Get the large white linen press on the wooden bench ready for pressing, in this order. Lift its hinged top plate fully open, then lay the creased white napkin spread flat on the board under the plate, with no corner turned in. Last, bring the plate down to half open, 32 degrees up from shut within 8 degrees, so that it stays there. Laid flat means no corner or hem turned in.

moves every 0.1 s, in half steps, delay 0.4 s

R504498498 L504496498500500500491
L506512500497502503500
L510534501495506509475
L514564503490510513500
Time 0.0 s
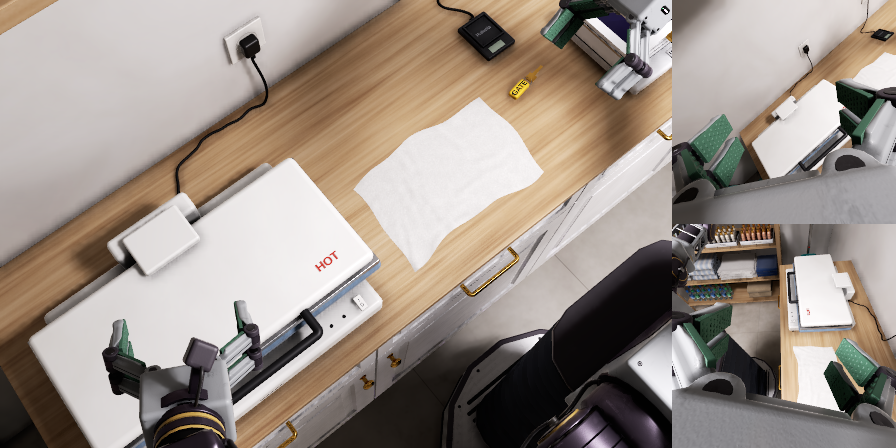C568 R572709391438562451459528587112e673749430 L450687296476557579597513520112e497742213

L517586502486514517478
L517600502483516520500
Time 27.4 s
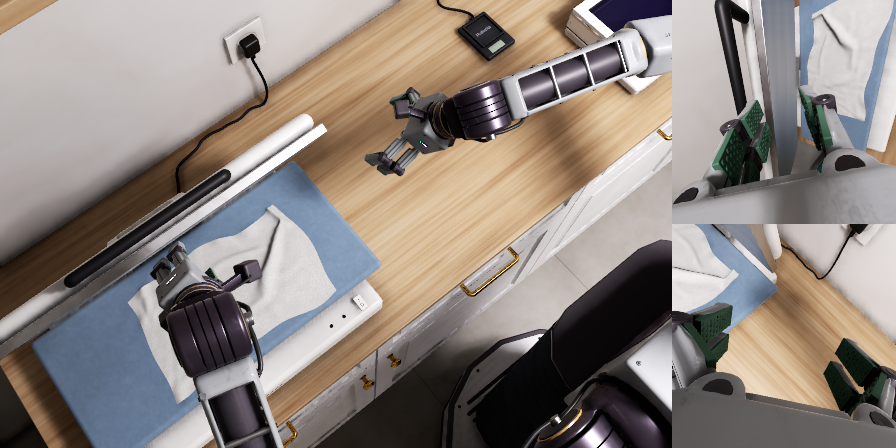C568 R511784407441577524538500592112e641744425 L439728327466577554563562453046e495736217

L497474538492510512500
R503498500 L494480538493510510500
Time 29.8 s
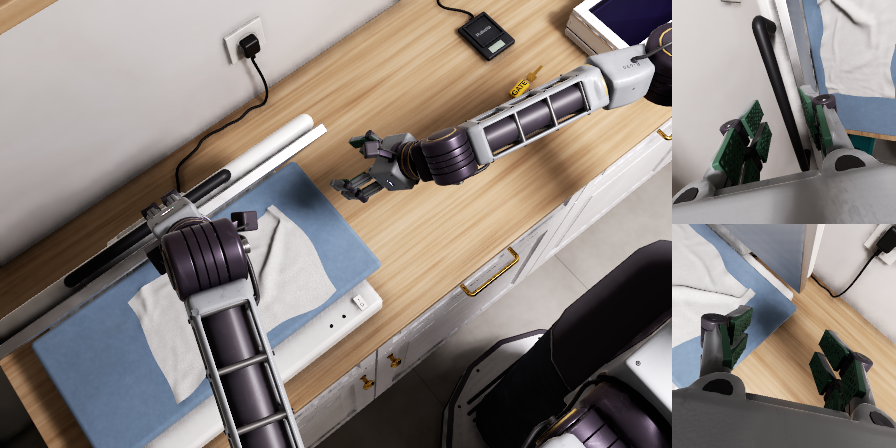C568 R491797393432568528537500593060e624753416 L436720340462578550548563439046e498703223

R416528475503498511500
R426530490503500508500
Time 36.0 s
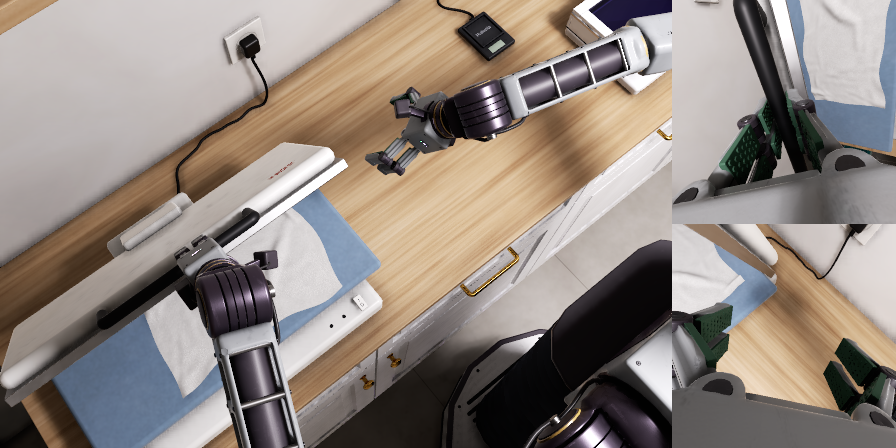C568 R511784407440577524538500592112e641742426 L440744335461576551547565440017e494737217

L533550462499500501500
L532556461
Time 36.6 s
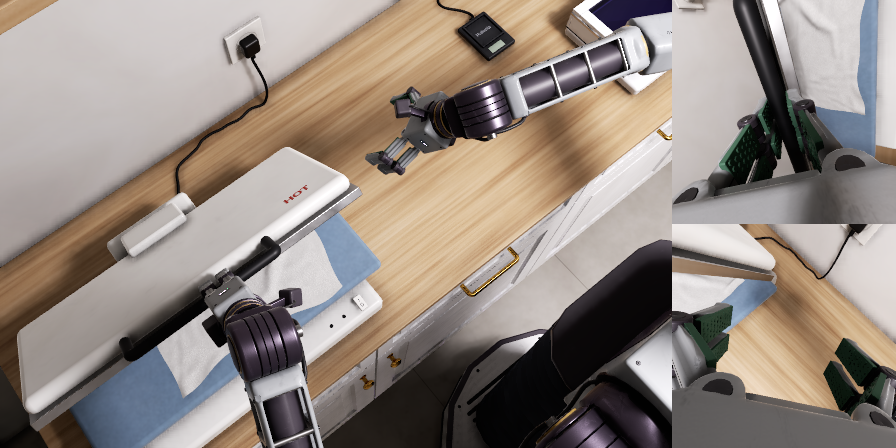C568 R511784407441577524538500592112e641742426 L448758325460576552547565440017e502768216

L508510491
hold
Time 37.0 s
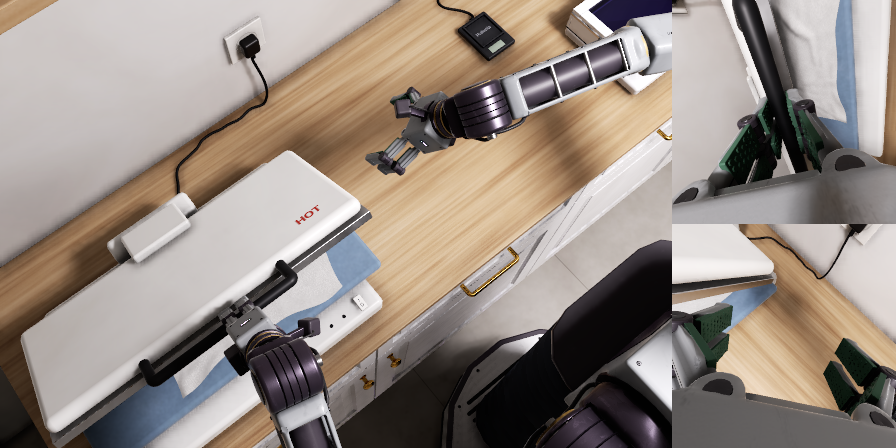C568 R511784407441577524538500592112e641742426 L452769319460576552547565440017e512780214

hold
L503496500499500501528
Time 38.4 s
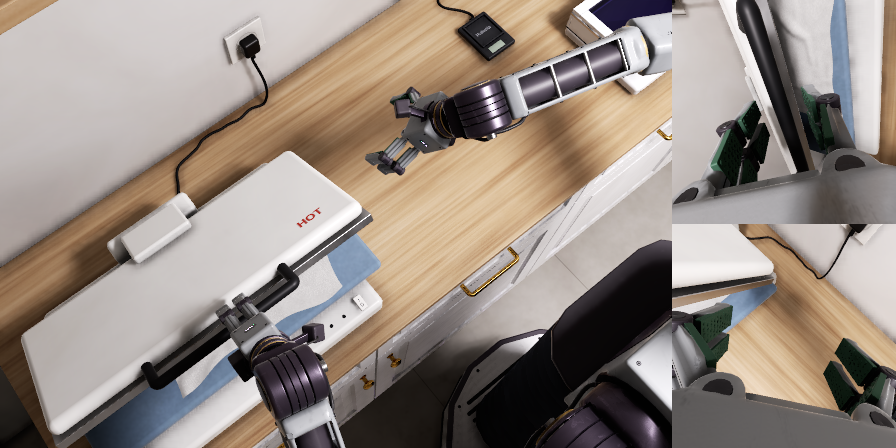C568 R511784407441577524538500592112e641742426 L454765316460576551546565440060e512781213

L521456478
L514470486
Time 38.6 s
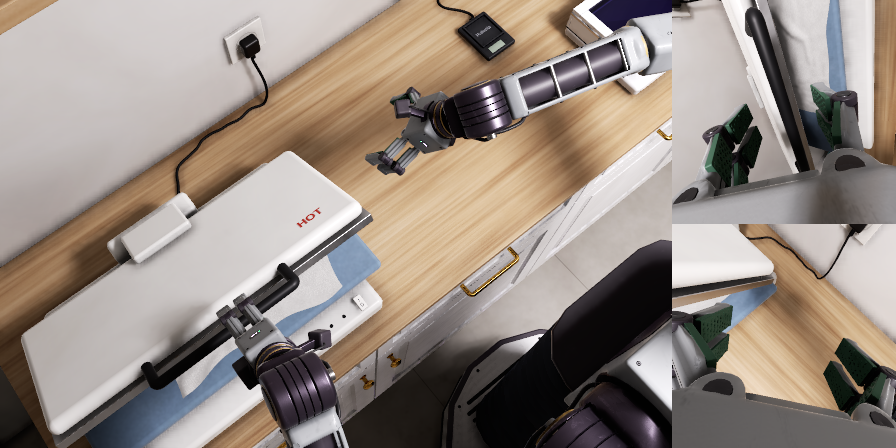C568 R511784407441577524538500592112e641742426 L457759313460576552546565440079e512781214

hold
L504494498
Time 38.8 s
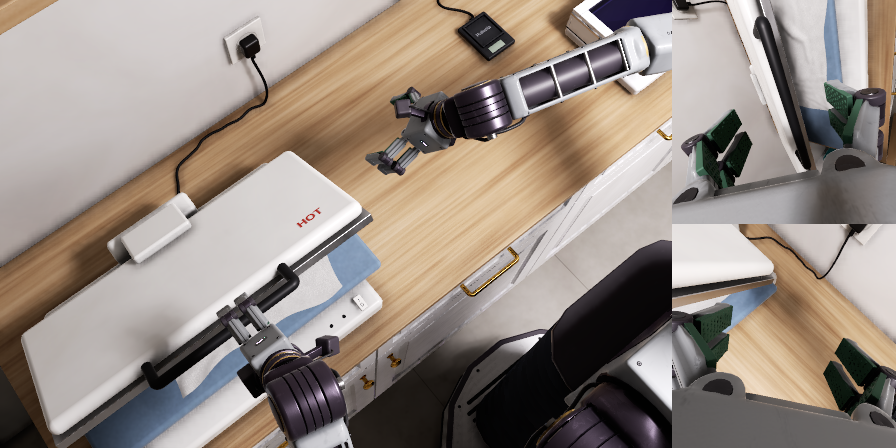C568 R511784407441577524538500592112e641742426 L460753309460576552546565440112e511780214

hold
hold
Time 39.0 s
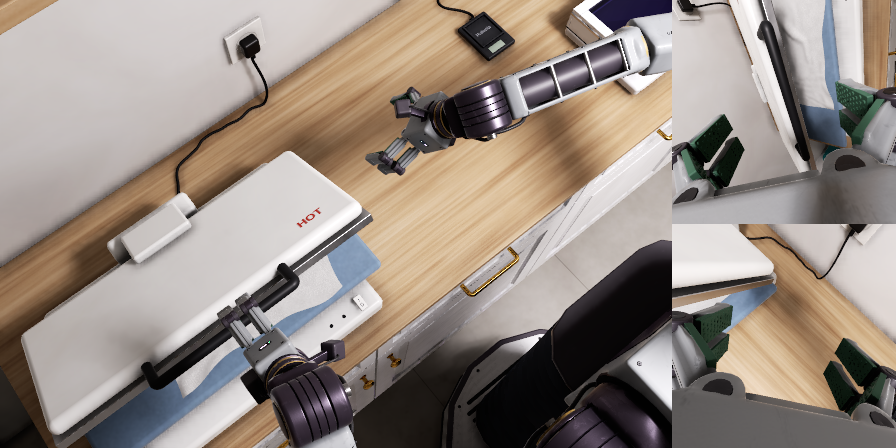C568 R511784407441577524538500592112e641742426 L461750308460576552546565440112e510779214

hold
hold
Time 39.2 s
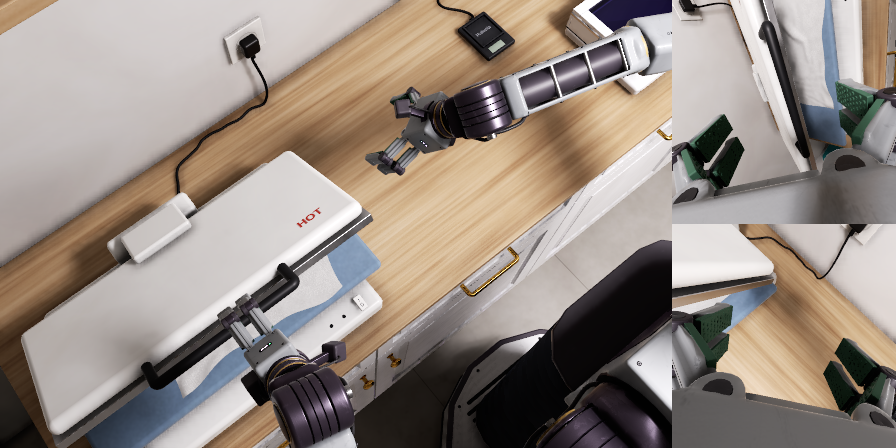C568 R511784407441577524538500592112e641742426 L461749308460576552546565440112e510779214

hold
hold
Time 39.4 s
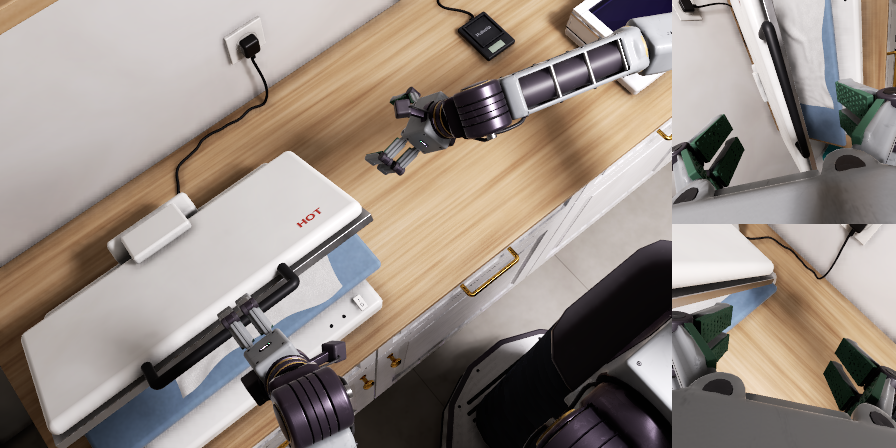C568 R511784407441577524538500592112e641742426 L461749308460576552546565440112e510779214

hold
hold
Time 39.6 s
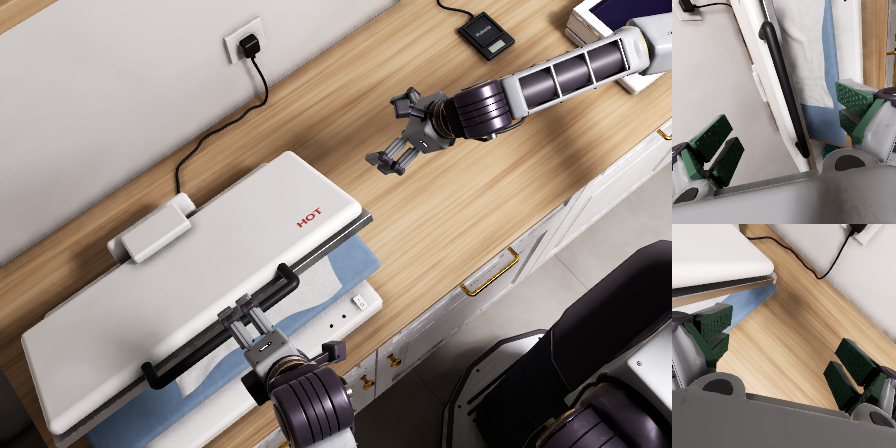C568 R511784407441577524538500592112e641742426 L461749308460576552546565440112e510779214

hold
hold
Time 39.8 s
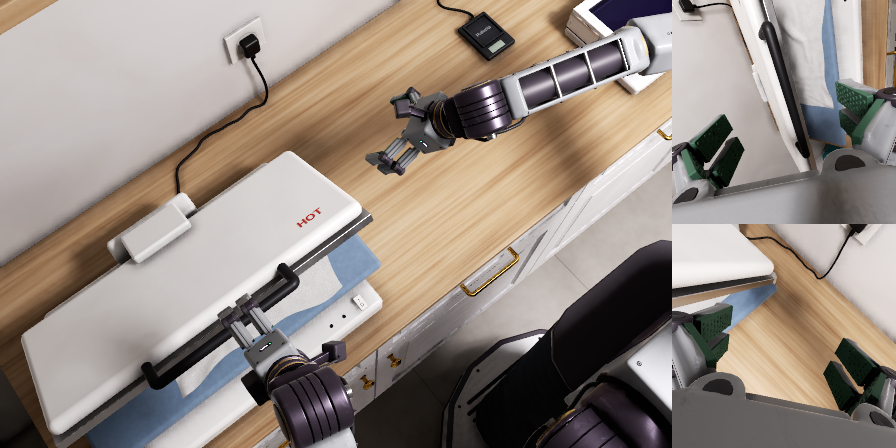C568 R511784407441577524538500592112e641742426 L461749308460576552546565440112e510779214

hold
hold
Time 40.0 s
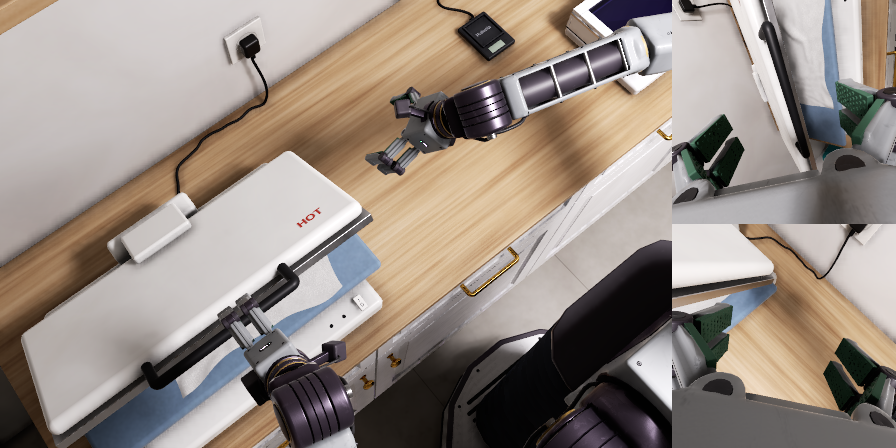C568 R511784407441577524538500592112e641742426 L461749308460576552546565440112e510779214

hold
hold
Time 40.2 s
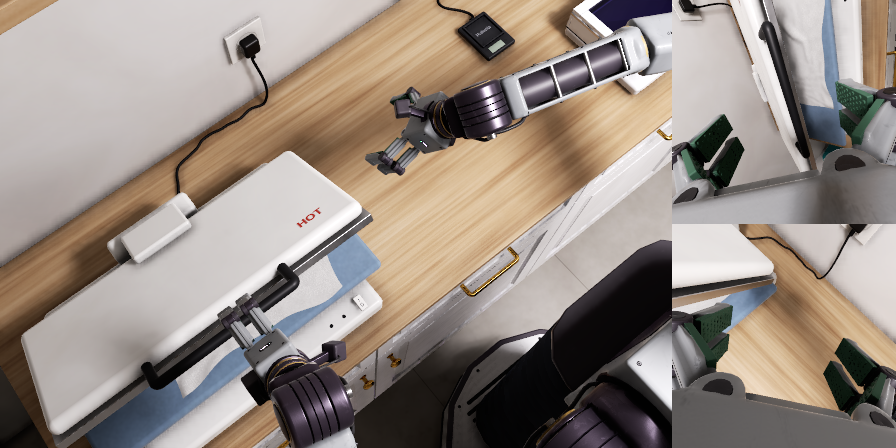C568 R511784407441577524538500592112e641742426 L461749308460576552546565440112e510779214

hold
hold
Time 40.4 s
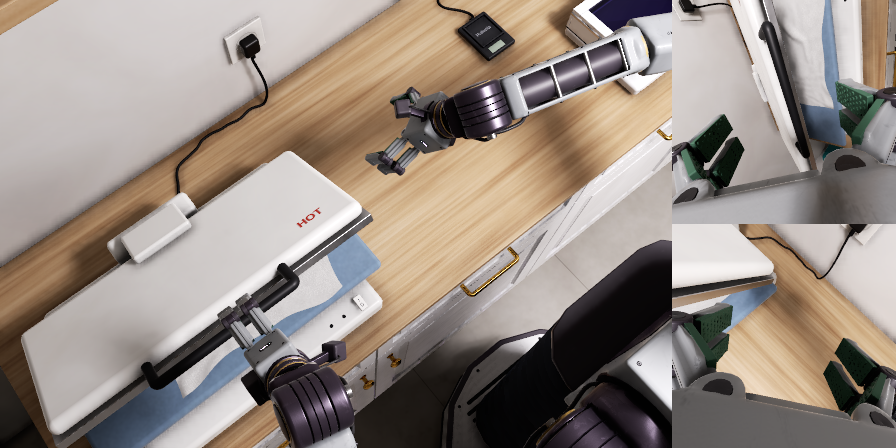C568 R511784407441577524538500592112e641742426 L461749308460576552546565440112e510779214

hold
hold
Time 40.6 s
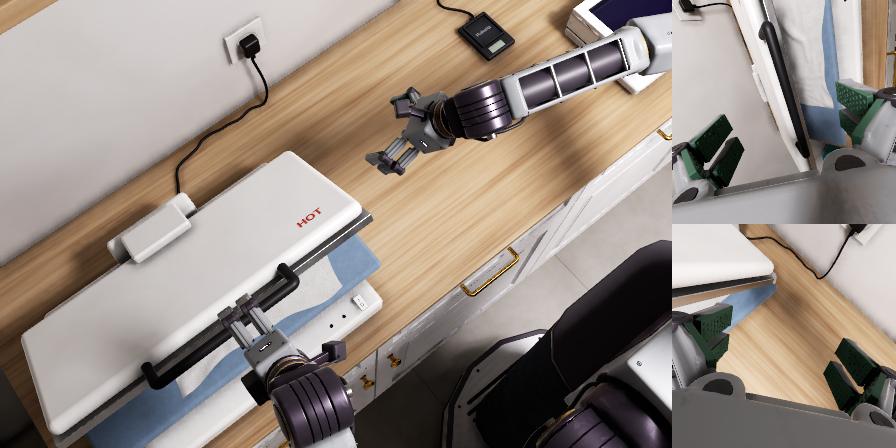C568 R511784407441577524538500592112e641742426 L461749308460576552546565440112e510779214

done
